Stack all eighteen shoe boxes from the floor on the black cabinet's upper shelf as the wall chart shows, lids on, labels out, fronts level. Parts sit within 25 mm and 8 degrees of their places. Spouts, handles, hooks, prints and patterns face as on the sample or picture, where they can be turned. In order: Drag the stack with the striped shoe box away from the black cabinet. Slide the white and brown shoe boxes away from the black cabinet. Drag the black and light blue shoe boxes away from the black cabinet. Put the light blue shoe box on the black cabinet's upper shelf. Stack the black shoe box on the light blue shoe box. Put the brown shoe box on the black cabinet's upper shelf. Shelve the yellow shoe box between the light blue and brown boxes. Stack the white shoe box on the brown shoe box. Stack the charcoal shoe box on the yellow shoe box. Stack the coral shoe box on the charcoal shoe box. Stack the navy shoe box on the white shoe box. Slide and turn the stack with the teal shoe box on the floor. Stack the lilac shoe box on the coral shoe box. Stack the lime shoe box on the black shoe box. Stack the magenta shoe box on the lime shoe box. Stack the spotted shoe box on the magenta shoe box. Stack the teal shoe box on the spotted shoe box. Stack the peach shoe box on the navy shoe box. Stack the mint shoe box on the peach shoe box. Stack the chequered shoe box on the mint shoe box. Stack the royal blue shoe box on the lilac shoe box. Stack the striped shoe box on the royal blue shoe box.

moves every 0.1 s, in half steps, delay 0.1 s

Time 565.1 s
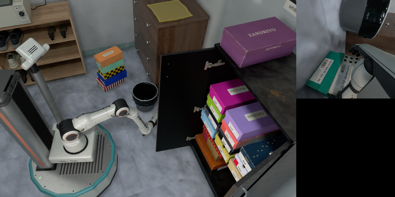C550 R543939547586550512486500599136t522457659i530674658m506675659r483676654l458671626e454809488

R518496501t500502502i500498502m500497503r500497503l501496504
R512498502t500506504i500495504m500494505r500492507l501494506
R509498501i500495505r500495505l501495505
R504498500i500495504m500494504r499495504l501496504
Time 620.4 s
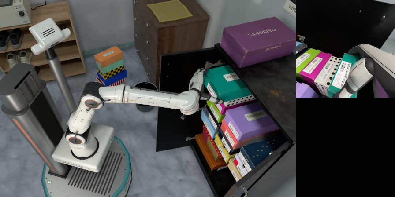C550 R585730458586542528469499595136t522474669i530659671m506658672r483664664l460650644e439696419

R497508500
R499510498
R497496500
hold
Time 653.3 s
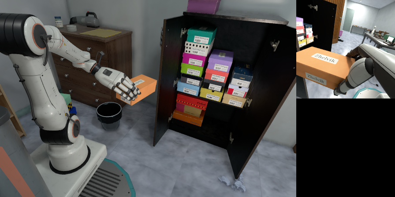C533 R480621450543588520579474444125t520494678i530646678m505635680r482635673l461638650e420526363

Rm502484499r500503500 B489453473
B491460477
B493469482
Rt502530504m502485499r500495501 B495480488
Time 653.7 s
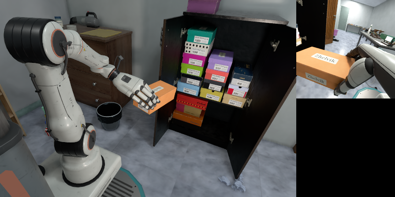C533 R504621434544588516574474438125t520494678i530646678m505635680r482638673l461638650e438526350

B498490494
B502496497
Rt502531504m502484499r500500499 B510495494
B520489488
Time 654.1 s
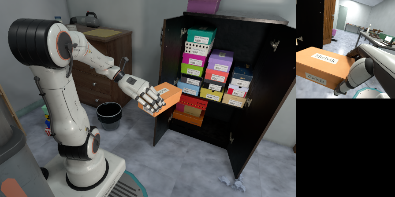C533 R509621430545588516573474437125t520494678i530646678m506635680r482635673l461638650e443526347

Rr500502500 B529483481
B537477476
B544473471
Rt502530504m502485499r501495500 B549470467
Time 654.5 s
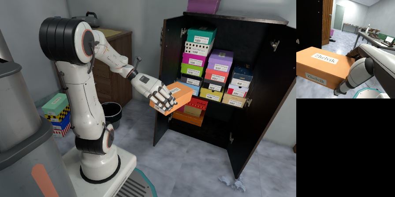C533 R527621434546588513569474432125t520494678i530646678m506635680r482637673l461638650e455526354

B553468465
Rt502531504m502484499r500499500 B556465463
Ri498475505r500504500 B557465462
B555466463
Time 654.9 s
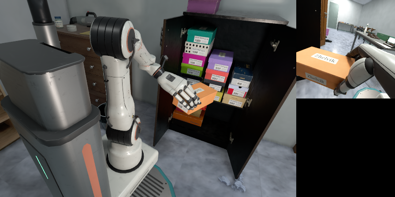C533 R561621438547588507561474425125t520494678i530646678m506635680r482635673l461638650e479526366

Rt502530504r500498500 B553468465
B548470468
Rr500495500 B543474471
Rr500501500 B536478476
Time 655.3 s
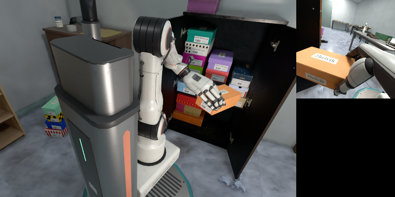C533 R593621438547588502553474419125t520494678i530646678m506635680r482635673l461638650e504526375

Rr500503500 B528484481
B519489487
Rr500497500 B509495494
hold
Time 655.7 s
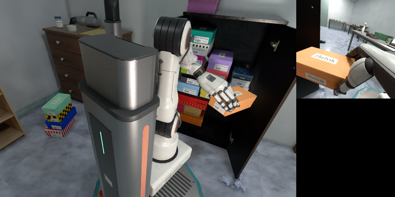C533 R608621437547588500549474417125t520494678i530646678m506635680r482637673l461638650e519526379

hold
Ri497474505r500503500
hold
Ri497475505r500501500
Rr500495500
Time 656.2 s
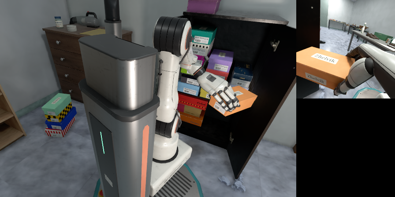C533 R608621437548588500549474417125t520494678i530646678m506635680r482637673l461638650e519526379

hold
Rr500501500
Ri498474505r500503500
hold
R511492504500496500500i498475505r500498500
R526484510500490500500r500495500
R544472518502482501500r500497500
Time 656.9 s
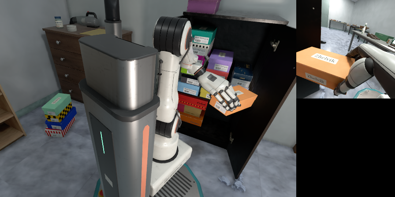C533 R610620438547588501551474418125t520494678i530645678m506635680r482636673l461638650e519526379

R561462526502474501500i498474505r500503500
R572450530501468498500
R576442532501464498500
R572440530501464498500i498475505m501484499r501495500
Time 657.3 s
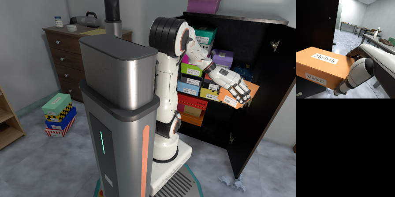C533 R623612444545589511567475430125t520494678i530645678m506635680r482638673l461638650e517527377

R566440528501464498500
R559442524501464496500r500498500
R550444520501466496500t502531504i498474505r500504500
R539452516502474494500
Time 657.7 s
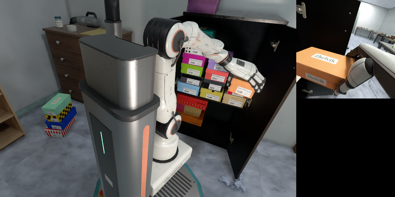C533 R637600451539589522584475451125t520494678i530646678m506635680r482635673l461638650e513527376

R528462510502482494500t502530504i498475505r500501500
R513478505503488497500r500495501
R504490501503496497500
hold
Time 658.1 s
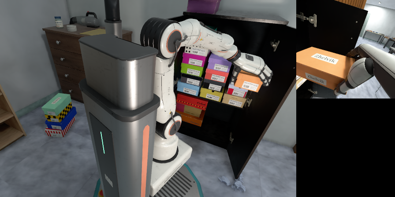C533 R642594453537589528589475462125t520494678i530645678m506635680r482635673l461638650e511527377

Rt502531504i497474505r500500499
hold
R501498504503500499500r500501500
R503498510505500498500r500503500
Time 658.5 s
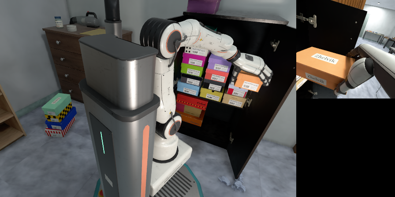C533 R642594453538588528588474461125t520494678i529646678m505635680r482635673l461638650e511527376

R508500520506502496500
R511502528508502495500i498475505r500497500
R515504540508500495500r500494501
R519506547506500496500r500497500
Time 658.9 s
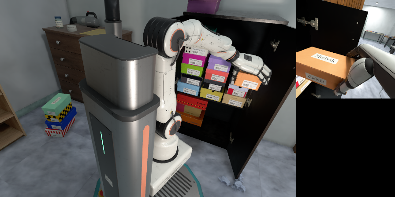C533 R644594459541585532587473459125t520494678i529646678m505635680r482635673l461638650e513527378

R523506553505500498500i498474505r500504500
R528506557
R529506560i498475505m502485499r501500500
R528506557501500498500r500495500
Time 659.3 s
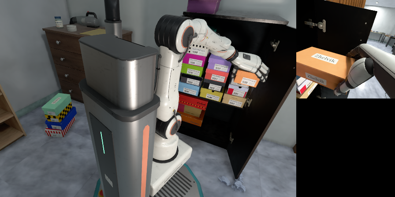C533 R650596471542584534587473459125t520494678i529646678m505635680r482638673l461638650e522526386

R527506559
R527506559i498474505m502484499r499500500
R529506560r500504500
R530506558
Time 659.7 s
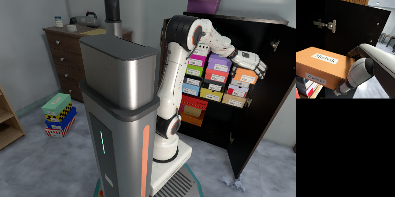C533 R656597484542584533587473459125t521494678i530646678m506635680r482636673l461638650e531527396

R527506555t501531504i498475505m501485499r500498500
R527506555r500495500
R524504551
R521502548i498474505m502484499r500503500
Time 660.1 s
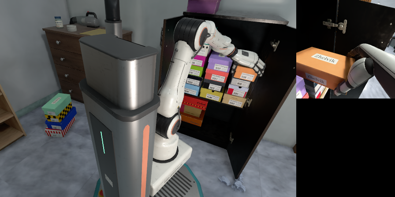C533 R662599497542584533587473459125t520494678i530646678m505635680r482635673l461638650e540530407

R516502544
R515502540
R514502531i498475505m502485499r500495500
R510504525
